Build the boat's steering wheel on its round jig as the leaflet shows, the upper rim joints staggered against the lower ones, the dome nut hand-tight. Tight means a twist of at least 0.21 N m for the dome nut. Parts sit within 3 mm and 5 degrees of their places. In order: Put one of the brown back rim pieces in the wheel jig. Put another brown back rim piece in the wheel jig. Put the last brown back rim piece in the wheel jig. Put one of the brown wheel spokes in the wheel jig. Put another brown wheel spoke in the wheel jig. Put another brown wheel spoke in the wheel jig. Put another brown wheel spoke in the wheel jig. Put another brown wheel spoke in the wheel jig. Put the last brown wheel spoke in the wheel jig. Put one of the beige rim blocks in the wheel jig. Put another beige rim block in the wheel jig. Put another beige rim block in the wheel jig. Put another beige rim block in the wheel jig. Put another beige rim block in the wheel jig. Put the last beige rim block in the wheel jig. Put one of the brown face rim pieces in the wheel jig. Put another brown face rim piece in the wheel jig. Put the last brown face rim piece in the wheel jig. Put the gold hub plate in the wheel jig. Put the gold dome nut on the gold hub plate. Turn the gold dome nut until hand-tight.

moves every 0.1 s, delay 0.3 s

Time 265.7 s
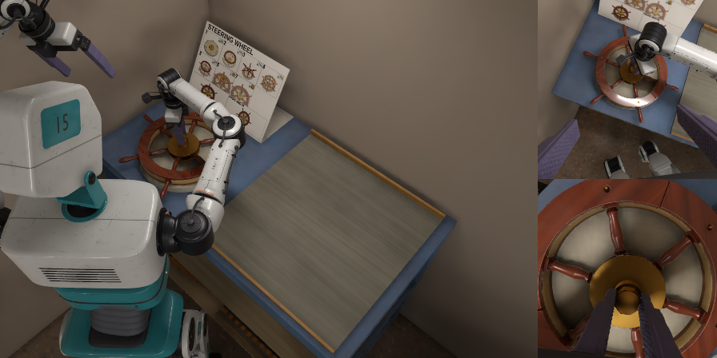C552 R422807526500600500522500598030e471737469 L383700487525593527595481475128e313684441

R501500501500552499500
R501500501500552499500
R501500501500552500500
R501500501500552500500
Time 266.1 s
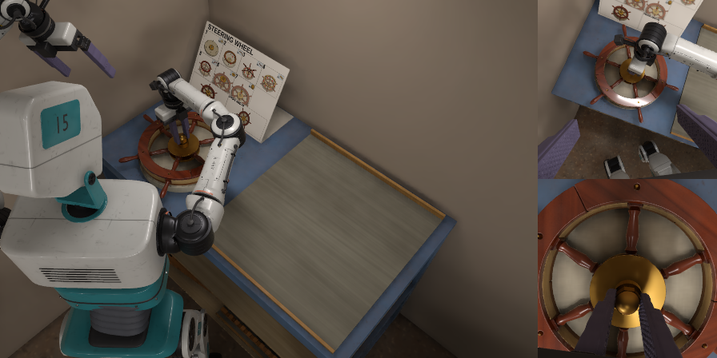C552 R422807526500600500584500554030e471735469 L383700487525593527595481475128e313684441

R501500501500552499500
R501500501500552500500e498493500
R501500501500552500500
R501500501500552499500
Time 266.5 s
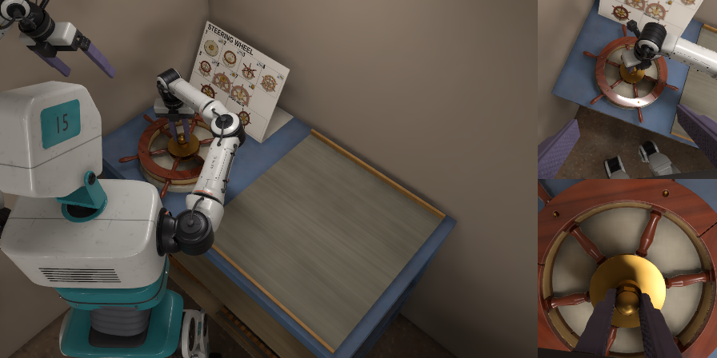C552 R422807526500600500598500478030e471735469 L383700487525593527595481475128e313684441

R501500501500552499500
R501500501500552500500
R501500501500552499500
R501500501500552499500
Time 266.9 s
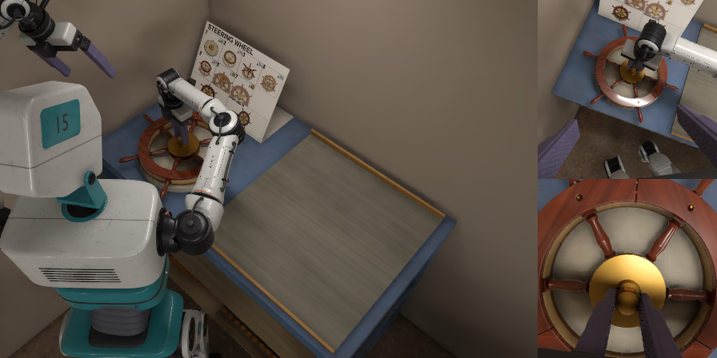C552 R422807526500600500554500416030e470732469 L383700487525593527595481475128e313683441

R501500501500552500500
R501500500500551500500
R501500500500538499500
R501500500500517499500
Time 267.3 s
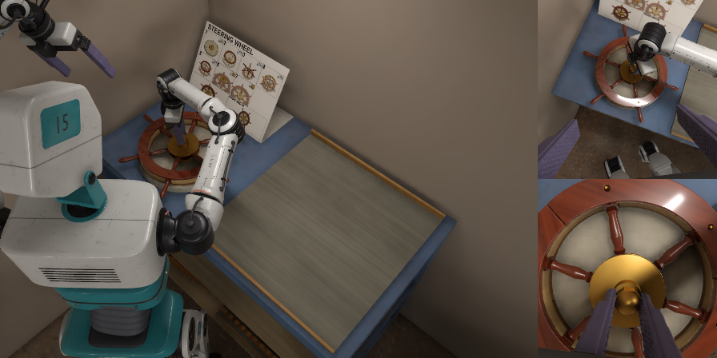C552 R422807526500600500478500402030e470731469 L383700487525593527595481475128e313683441

hold
R501500500500500500500
hold
R500500500500500500500
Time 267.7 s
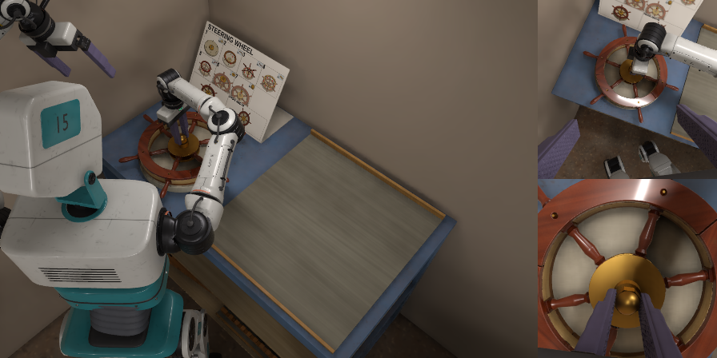C552 R422807526500600500446500416030e470731469 L383700487525593527595481475128e313683441

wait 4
R500500500500500500514
R500500500500500500512
hold
hold
R500500500500489500500
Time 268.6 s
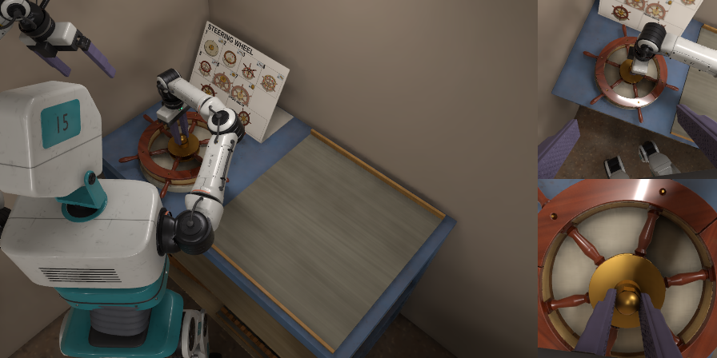C552 R422807526500600500446500416033e470731469 L383700487525593527595481475128e313683441

R500500500500469500500
R501500500500454500500
R501500500500449500500
R500501500500448500500
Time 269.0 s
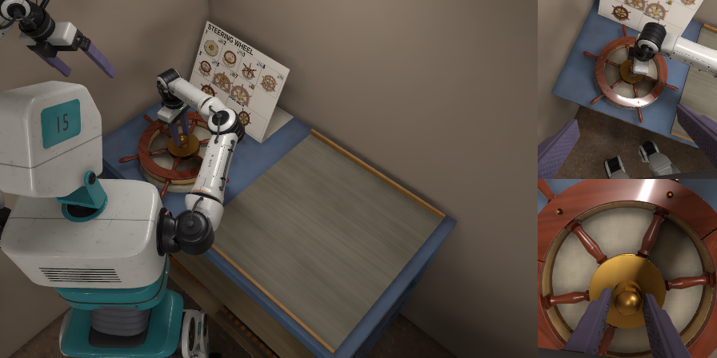C552 R422807526500600500465500406042e470731469 L383700487525593527595481475128e313683441

R500501500500448500500
R500500500500449500500
R500499500500449500500
R500500500500448500500
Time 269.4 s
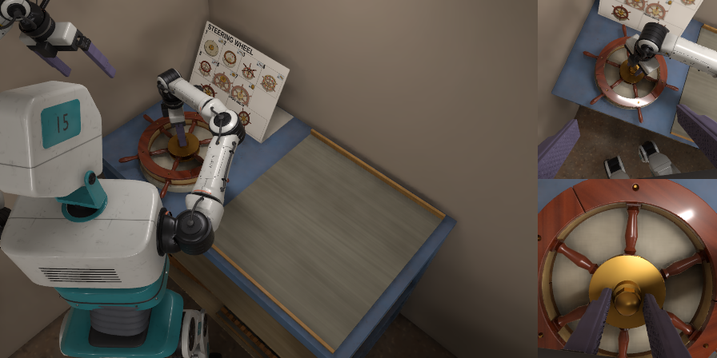C552 R422807526500600500541500409042e470733469 L383700487525593527595481475128e313683441

R500500500500448500500
R500500500500448500500
R500500500500448500500
R500500500500449500500
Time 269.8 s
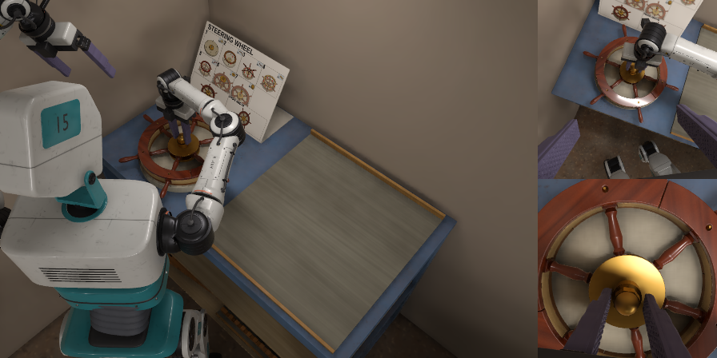C552 R422807526500600500594500465042e470734469 L383700487525593527595481475128e313683441

R500500500500449500500
R500500500500448500500
R500500500500448500500
R500500500500448500500
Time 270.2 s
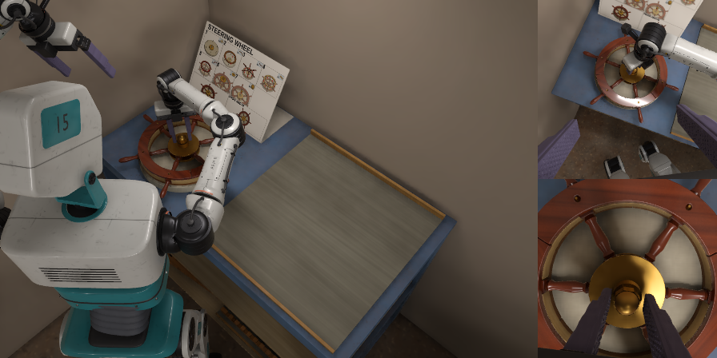C552 R422807526500600500591500541042e471736469 L383700487525593527595481475128e313683441

R500501500499448500500
R500501500499449500500
R500500500500449500500e500498500
R500499500500448500500
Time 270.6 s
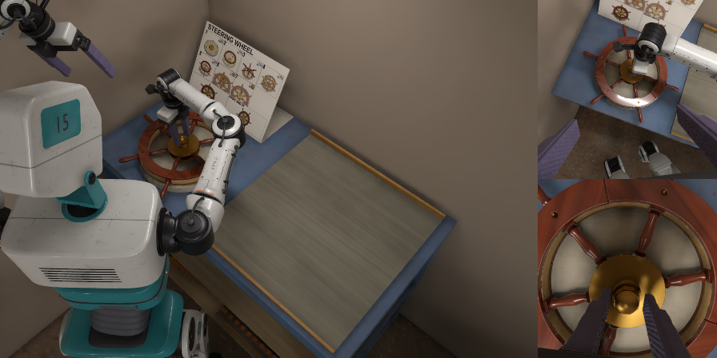C552 R422807526500600500535500594042e471737469 L383700487525593527595481475128e313683441

R500499500500448500500
R500500500500448500500
R500500500500449500500
R500500500499449500500
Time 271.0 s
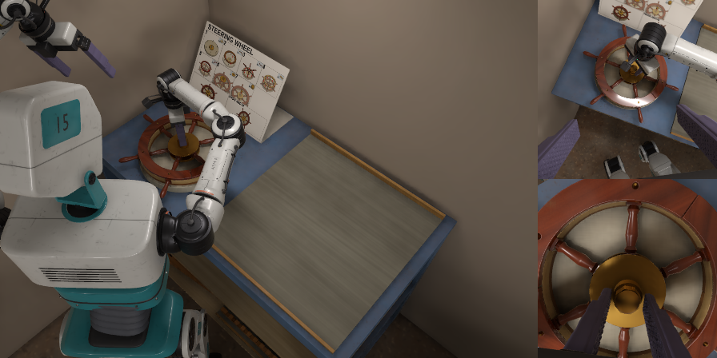C552 R422807526500600500459500591042e471737469 L383700487525593527595481475128e313684441

R500500500499448500500
R500500500500448500500
R500501500500448500500
R500501500500458500500
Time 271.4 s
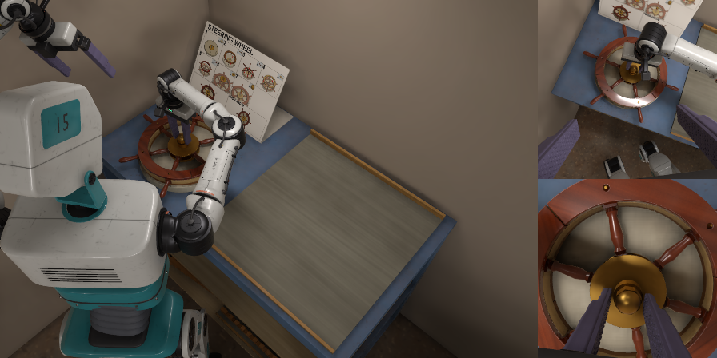C552 R422807526500600500406500535042e471738470 L383700487525593527595481475128e313684441

R499500500500479500500
hold
hold
R500500500500500500460
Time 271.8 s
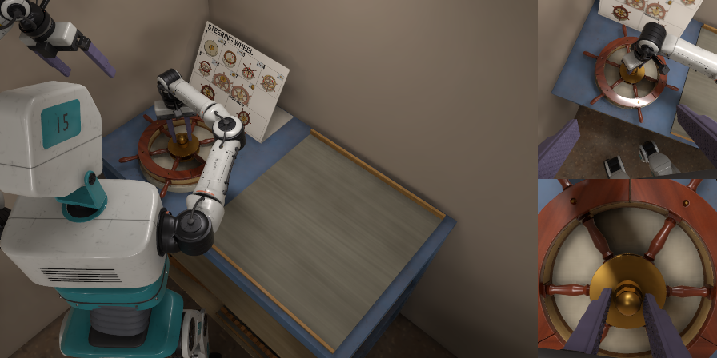C552 R422807526500600500402500479042e471738470 L383700487525593527595481475128e313684441

R500500500500500500460
R500500500500500500460
hold
R500500500500500500468
hold
R501500501500510500500
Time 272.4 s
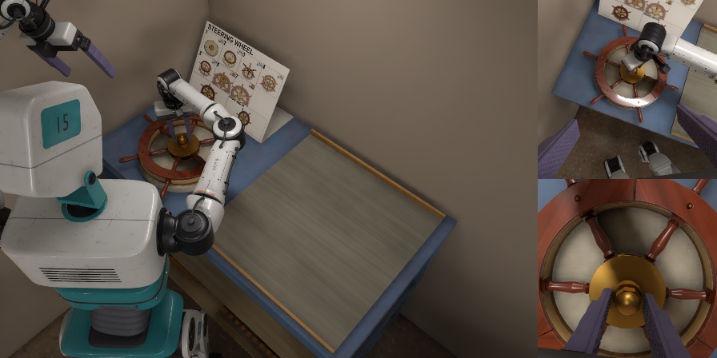C552 R422807526500600500402500478030e471738470 L383700487525593527595481475128e313684441

R501500501500531500500
R501500500500546500500
R501500500500551500500
R501500500500552499500
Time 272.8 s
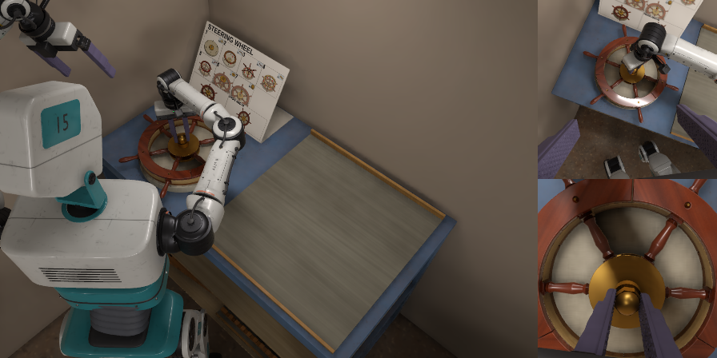C552 R422807526500600500401500490030e471738470 L383700487525593527595481475128e313684441

R501500501500552499500e499496499
R501500501500552499500
R501500500500552499500
R501500500500552499500
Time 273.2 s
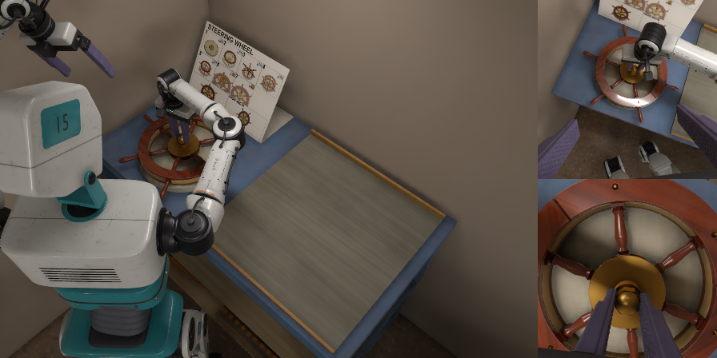C552 R422807526500600500422500562030e471738469 L383700487525593527595481475128e313683441

R501500500500552499500
R501500500500552499500
R501500500500552499500
R501500500500552499500
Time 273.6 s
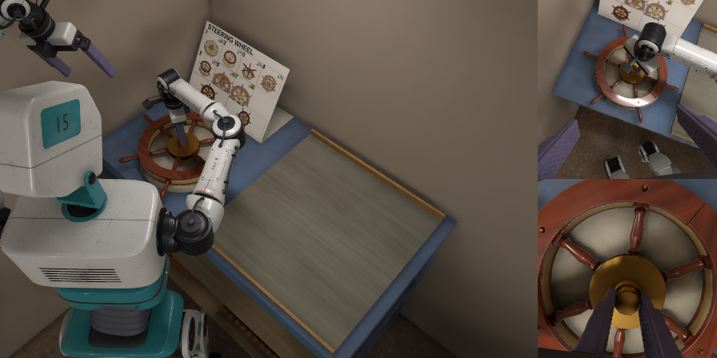C552 R422807526500600500489500599030e471737469 L383700487525593527595481475128e313683441

R501500500500551500500e498494501
R501500500500551500500
R501500500500552500500
R501500500500552500500
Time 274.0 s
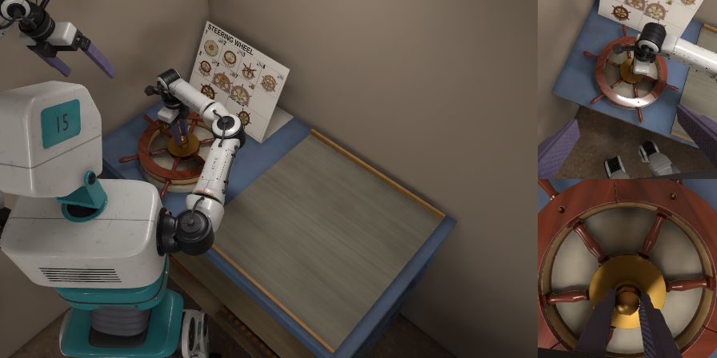C552 R422807526500600500562500578030e471736469 L383700487525593527595481475128e313683441

R501500500500552499500
R501500500500552499500
R501500500500552500500
R501500500500552500500
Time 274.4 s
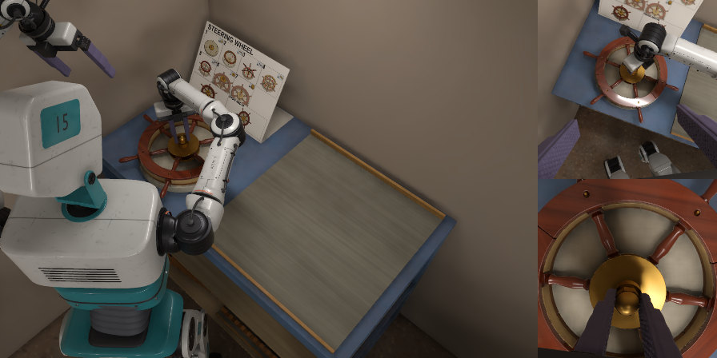C552 R422807526500600500599500512030e471735469 L383700487525593527595481475128e313683441

R501500500500552500500
R501500500500552499500
R501500500500551499500
R501500500500551500500
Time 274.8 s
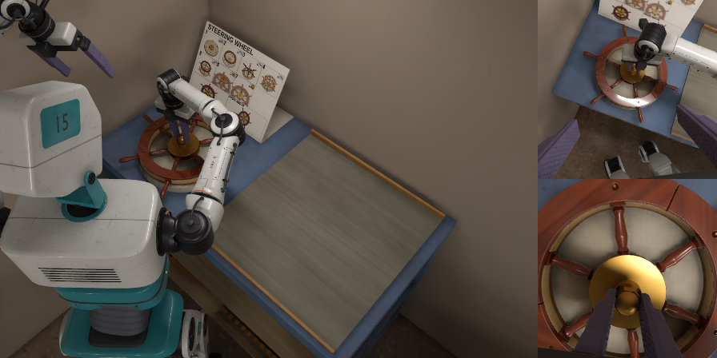C552 R422807526500600500578500438030e471734469 L383700487525593527595481475128e313683441

R501500500500552500500
R501500500500552500500
R501500500500552500500
R501500501500542500500e497494500
